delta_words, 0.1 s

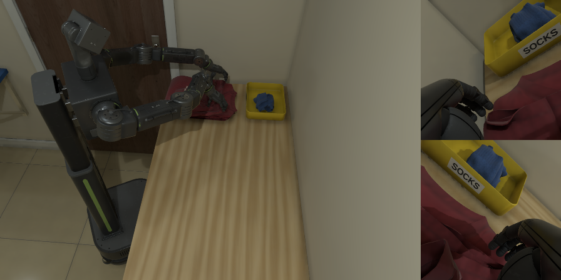R 39 1194 1264, -10 99 2, 99 10 -13, 69, tips 13 -2 105, 18 80 105, 3 80 105, -10 81 102, -23 80 90. L 54 1193 1472, 7 100 1, -97 7 -21, 69, tips 13 1 104, 18 -80 105, 3 -80 105, -11 -80 102, -23 -81 89. Base. Camera 1265, 0 76 65, 100 -1 0

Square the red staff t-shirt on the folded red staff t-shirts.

R up 15 away 3 ccw 2 close 15t500514501i499491501m500496500r500493500l500495502 L left 3 up 14 tipnear 1 cw 1 close 7t500497500i500503500m500501500r500501500l500499500
